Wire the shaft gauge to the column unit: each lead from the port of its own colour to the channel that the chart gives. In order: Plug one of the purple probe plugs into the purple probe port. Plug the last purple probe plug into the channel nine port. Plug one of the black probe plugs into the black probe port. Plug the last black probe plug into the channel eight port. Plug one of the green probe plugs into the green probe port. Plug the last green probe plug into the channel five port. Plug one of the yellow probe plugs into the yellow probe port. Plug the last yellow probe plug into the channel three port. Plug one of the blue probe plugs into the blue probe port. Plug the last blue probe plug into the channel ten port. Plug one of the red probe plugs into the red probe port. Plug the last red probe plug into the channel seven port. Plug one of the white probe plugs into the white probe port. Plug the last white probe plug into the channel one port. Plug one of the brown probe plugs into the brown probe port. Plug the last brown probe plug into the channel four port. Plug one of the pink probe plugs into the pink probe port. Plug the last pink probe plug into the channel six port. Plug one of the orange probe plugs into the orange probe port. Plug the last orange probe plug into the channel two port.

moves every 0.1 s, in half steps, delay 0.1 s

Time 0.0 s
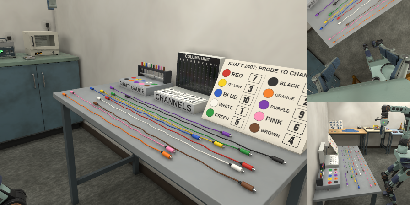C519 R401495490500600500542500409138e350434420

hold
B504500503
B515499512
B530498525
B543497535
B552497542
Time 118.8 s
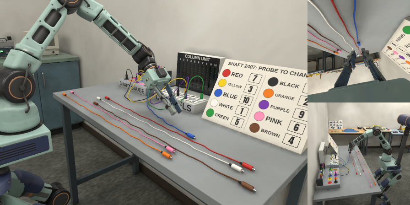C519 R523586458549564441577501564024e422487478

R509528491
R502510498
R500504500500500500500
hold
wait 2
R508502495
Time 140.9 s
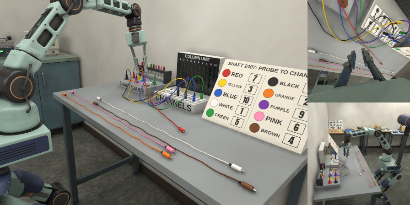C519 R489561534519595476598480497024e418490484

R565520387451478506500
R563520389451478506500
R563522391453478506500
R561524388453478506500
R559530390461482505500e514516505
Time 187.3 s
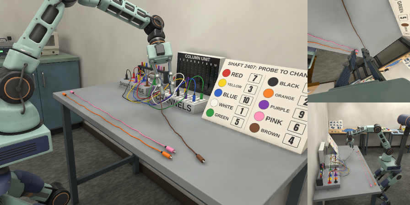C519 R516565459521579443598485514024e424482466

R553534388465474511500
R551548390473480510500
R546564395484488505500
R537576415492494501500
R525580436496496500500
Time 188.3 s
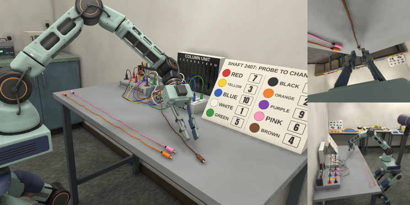C519 R533591421526564428594500534024e443496468

hold
R500500500
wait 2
R503504492
R508508481
R513516463
R518524453500498500500
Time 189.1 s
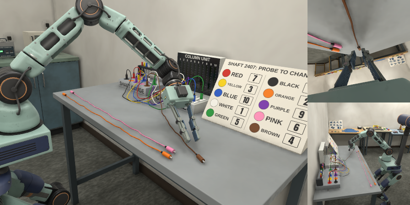C519 R534593418526564428594500534024e445497466

R518532455
R513534465
R508526481e512516505
R503516490
R500508500
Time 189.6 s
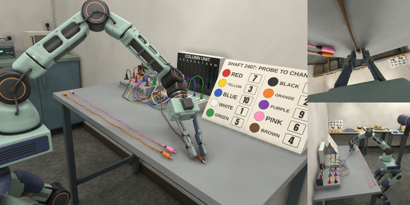C519 R537600409526564428594500535024e450502466

hold
hold
R500506500500500500490
R500506500500500500490
R500506500502500500490
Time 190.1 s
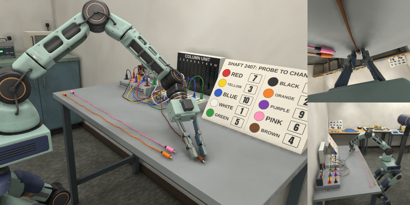C519 R537600409527564428594500535017e450502466

R500504500502500500486
hold
hold
hold
hold
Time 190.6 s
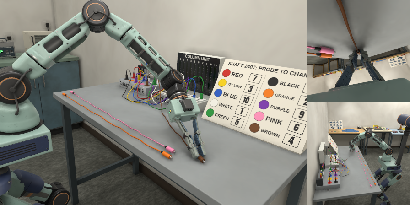C519 R537600409527564428594500535013e450502466

R500482506
R499456512
R496420520
R495394532504502500500
R494384548514508499500
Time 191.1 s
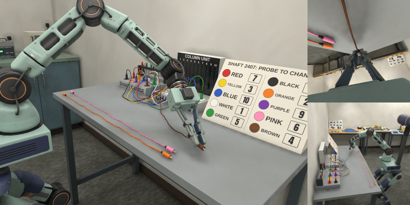C519 R537588412527564429594499535013e446497464

R495388562524514496500
R494406578535520493500
R493428592543524491500
R492454602547526490500
R491472610549528490500
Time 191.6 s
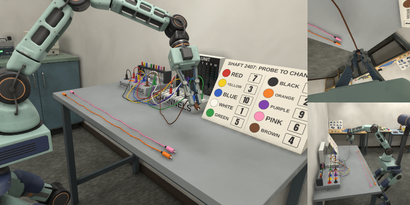C519 R535562432522582447597486517013e436485457

R491488610549528490500
R491496612549526490500
R489502611549526490500
R491502610549528490500
R495502612551528490500
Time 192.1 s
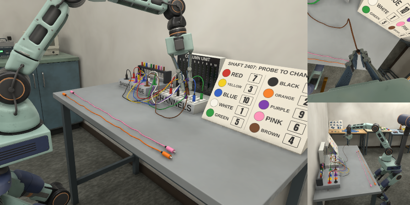C519 R532559462521596482596476483013e433483454

R501502610549526488500
R508502607549526488500
R516502608549526490500
R526504606549526490500
R534504605549526488500
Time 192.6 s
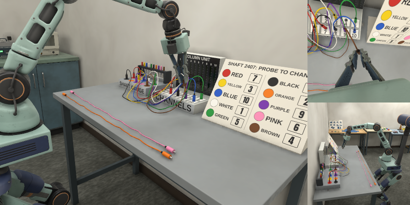C519 R534559492530593520585483450013e430480453

R546506608547526488500
R556512609543522489500
R560532609533516493500
R556552599521510494500
R539572569
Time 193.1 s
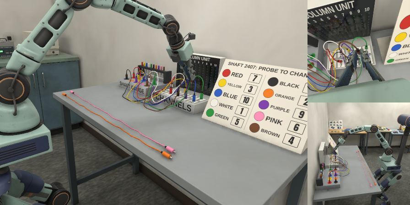C519 R547564521543579544572499431013e437486457

R521582536
R509564513502502498500
R502538504
R498514500
hold
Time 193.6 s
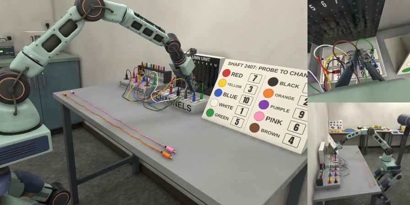C519 R551578529545577546571500429013e445495462

R500502500
hold
hold
hold
R500502500
hold
R500504500
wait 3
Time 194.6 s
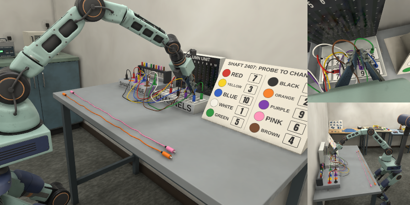C519 R551579528545577545571500429013e445495462

R500502502
R500506502
R500510502
R502512502
R502516500
R500518500
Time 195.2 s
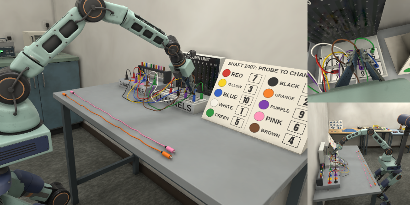C519 R551581529545577545571500429013e446495462

R498524500e504508506
R498536500498498504500e507512511
R498544500e511516511
R498544498496500506500e509514509
R496544498e507514509
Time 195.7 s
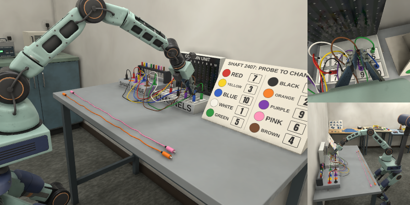C519 R551583529546576547571500430013e446496463

Re507514509
hold
hold
hold
R498522498
R498510500496500506500
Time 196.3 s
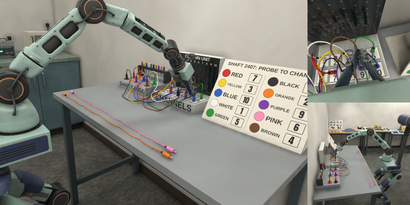C519 R551584529546575546571500430013e447497462

R498504500498500502500
R500498500
R500496500
R500496500500500502511
hold
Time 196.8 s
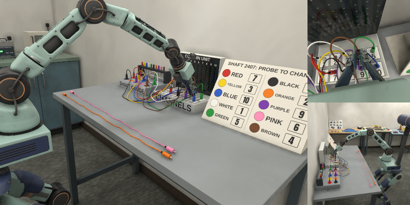C519 R551584529545577545571500430013e446496463

hold
hold
R500500498
R493484491
R481464482
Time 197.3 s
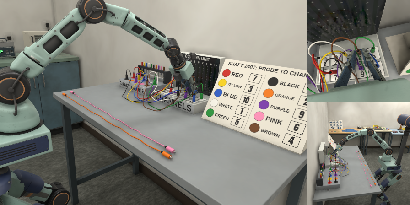C519 R550583529545577546571500430024e445495462

R460438475
R440420471500502504500
R416424475499508512500
R395438484500514520500
R386456497502522530500
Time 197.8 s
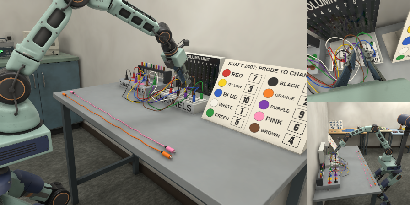C519 R537567522544578545569503428024e432483457

R383468503501528540500
R387478507499530544500
R389484509499532544500
R393490514500532544500
R392494518500530546500
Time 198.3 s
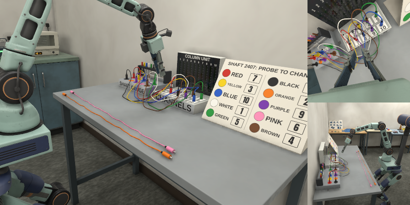C519 R506558522525590537544523413024e415474456

R392500522500530546500
R392502523500532546500
R392506525500532546500
R393508528502532544500
R393512532502532544500
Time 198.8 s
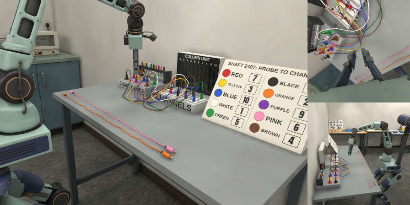C519 R477558527497594534504534406024e409472456

R395514532500530544500
R399516532500530544500
R399516530502530544500
R395516530502530544500
R395516532502530544500
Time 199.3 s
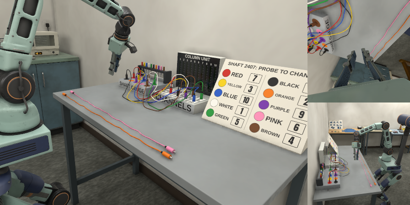C519 R448562536470587540463529412024e406471455

R397516532502530544500
R397520532503530542500
R393530536501528538500
R393544540501524532500
R404560543500516520500
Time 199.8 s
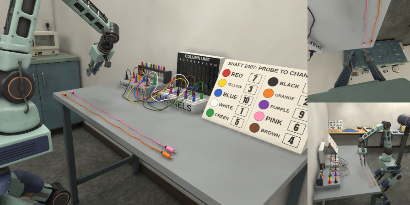C519 R419568545452570553432508427024e403471455

R414574543501508512500
R437580539
R463574531
R480552521
R491528511
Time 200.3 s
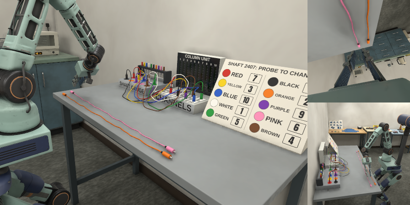C519 R399587555448564557426500433024e406475466

R498512504
hold
hold
hold
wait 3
R500498500
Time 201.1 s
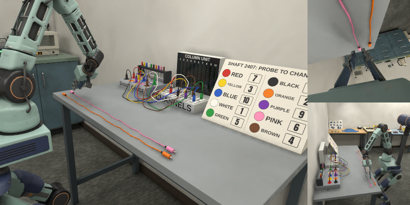C519 R398590556449564557426500433024e407477469

hold
hold
hold
R491504507500502500500
R483510517e491504515
R472518530500502500500
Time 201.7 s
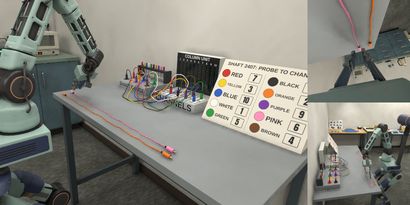C519 R397590557449564557425500433024e407477469

R463524539500504500500
R465532537
R472534530
R484528519
R493518507
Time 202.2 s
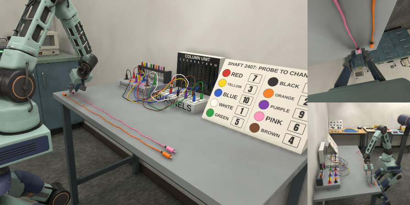C519 R389598566450564558424500435024e406481478

R498508502
hold
hold
R498504500498500500490
R498504500498500500490
R498504500500500500490
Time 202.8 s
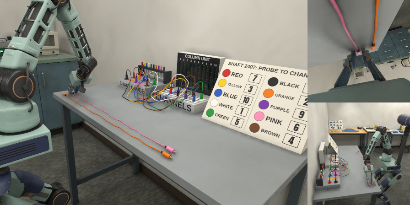C519 R388599567450564558424500435023e407482480

R498504498500500500484
hold
hold
hold
hold
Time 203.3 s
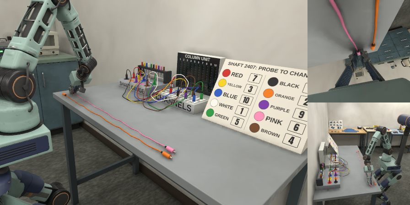C519 R388599567450564559424500435013e407483480

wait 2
R504482498
R512456499
R524418500500498498500
R532396501499494492500
R542388499496484480500
